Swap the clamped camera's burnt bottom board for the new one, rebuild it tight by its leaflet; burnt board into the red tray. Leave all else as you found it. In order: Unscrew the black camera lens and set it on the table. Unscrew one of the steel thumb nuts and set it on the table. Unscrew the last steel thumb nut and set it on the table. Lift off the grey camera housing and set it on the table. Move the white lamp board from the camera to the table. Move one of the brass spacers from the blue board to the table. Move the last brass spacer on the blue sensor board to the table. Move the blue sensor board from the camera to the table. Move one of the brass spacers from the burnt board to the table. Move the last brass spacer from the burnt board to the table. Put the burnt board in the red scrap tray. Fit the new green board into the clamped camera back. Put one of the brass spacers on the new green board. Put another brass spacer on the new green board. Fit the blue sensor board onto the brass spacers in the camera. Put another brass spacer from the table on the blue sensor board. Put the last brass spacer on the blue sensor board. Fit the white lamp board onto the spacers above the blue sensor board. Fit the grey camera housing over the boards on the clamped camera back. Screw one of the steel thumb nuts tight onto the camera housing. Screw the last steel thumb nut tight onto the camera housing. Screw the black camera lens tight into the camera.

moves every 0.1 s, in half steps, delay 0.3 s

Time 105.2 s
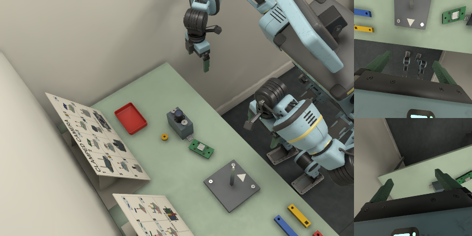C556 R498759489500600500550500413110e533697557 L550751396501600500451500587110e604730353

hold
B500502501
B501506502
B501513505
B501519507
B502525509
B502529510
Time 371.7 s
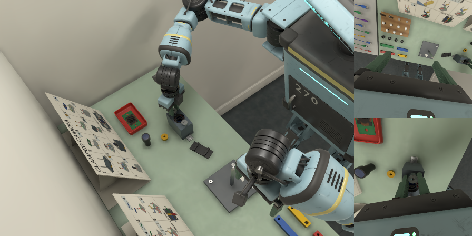C556 R472782444500600500572500569024e500705512 L531704325500600500442500581110e596682298

R500500500498608499500
R500500500500608500500e499496497
R500500500500608500500
R500500500500608500500
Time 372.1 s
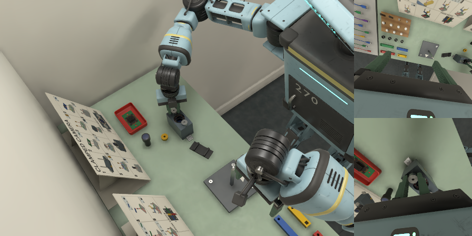C556 R472782444500600500600500494024e500706513 L531704325500600500442500581110e596682298

R500500500500608500500
R500500500498608499500
R500500500498608499500
R500500500498608499500e498494499
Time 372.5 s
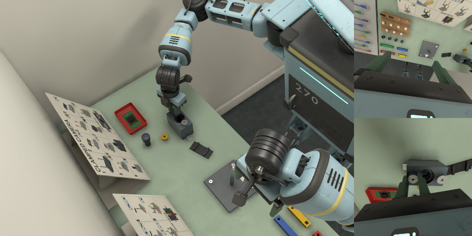C556 R472782444500600500563500422024e500706512 L531704325500600500442500581110e596682298

R500500500498608499500
R500500500498608499500
R500500500498608499500
R500500500498608499500
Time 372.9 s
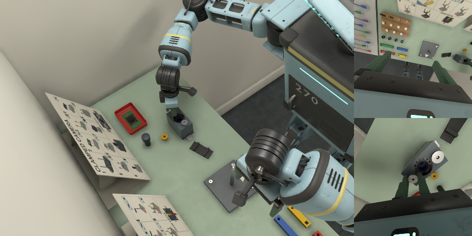C556 R472782444500600500486500401024e500706512 L532704325501600500442500581110e596682298

R500500500500608500500
R500500500500608500500
R500500500500602500500e500496500
R500500500500578500500
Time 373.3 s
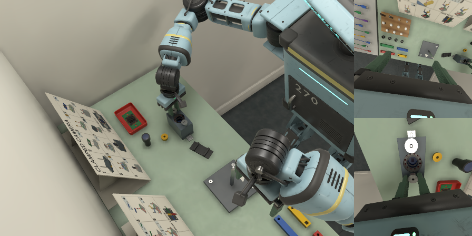C556 R472782444501600500418501443024e500707513 L531704325500600500442500581110e596682298

R500500500500548500500
R500500500500524500500
hold
hold
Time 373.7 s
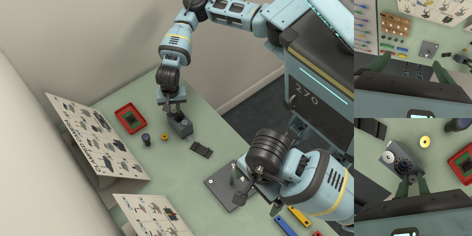C556 R472782444500600500400500499024e500707513 L531704325500600500442500581110e596682298

R500500500500500500512
hold
hold
hold
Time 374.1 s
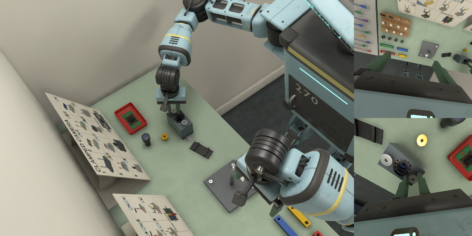C556 R472782444500600500400500502033e500707513 L531704325500600500442500581110e596682298

R500500500500496500500
R500500500500474500500
R500500500500448500500
R500500500500422500500
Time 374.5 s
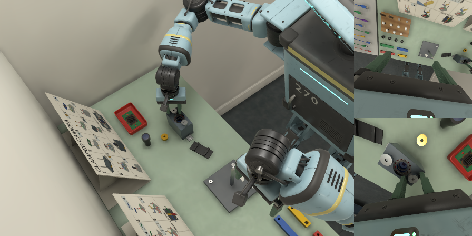C556 R472782444500600500400500501036e500707513 L531704325500600500442500581110e596682298

R500500500500402500500
R500500500500394500500
R500500500500392500500e498494499
R500500500500392500500
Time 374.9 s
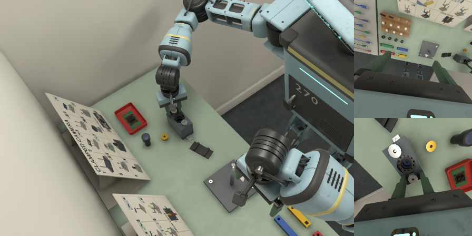C556 R472782444501600500415500448036e501707513 L531704325500600500442500581110e596682298

R500500500500392500500
R500500500500392500500
R500500500500392500500
R500500500500392500500e500494500
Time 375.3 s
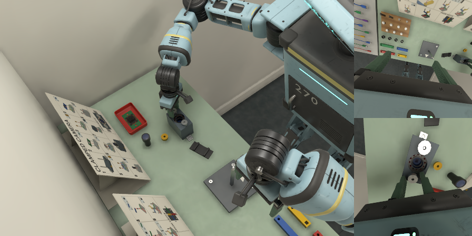C556 R472782444501600500480500402036e500707513 L531704325500600500442500581110e596682298

R500500500500392500500
R500500500500392500500
R500502500500394500500
R500500500500392500500
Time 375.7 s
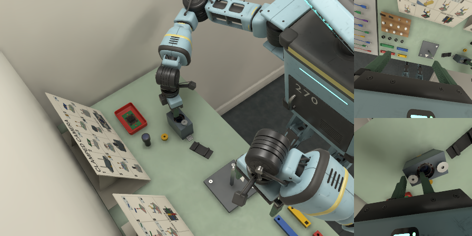C556 R472782444500600500559500419036e500706512 L531704325500600500442500581110e596682298

R500500500500392500500e498494499
R500500500499392502500
R500498500499392502500
R500500500502392501500
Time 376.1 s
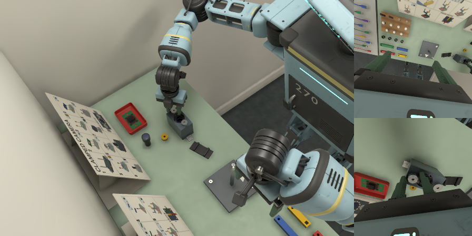C556 R472782444501600500600499498036e500706512 L531704325500600500442500581110e596682298

R500500500502392501500
R500500500500394500500e500494500
R500500500500392500500
R500500500500392500500
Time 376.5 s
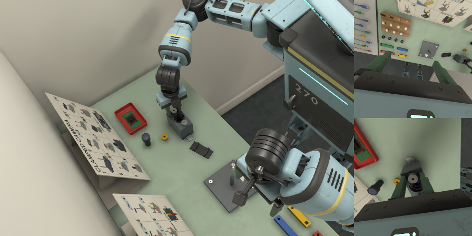C556 R472782444500600500576500565036e500706512 L531704325500600500442500581110e596682298

R500502500500392500500
R500500500500394500500
R500500500500394500500e498492499
R500500500500392500500
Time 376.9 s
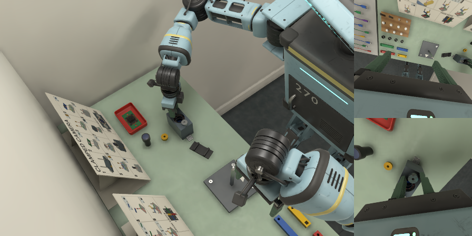C556 R472782444500600500494500600036e500706512 L531704325500600500442500581110e596682298

R500498500499398502500
R500500500500422500500
R500500500500450500500
R500500500500476500500
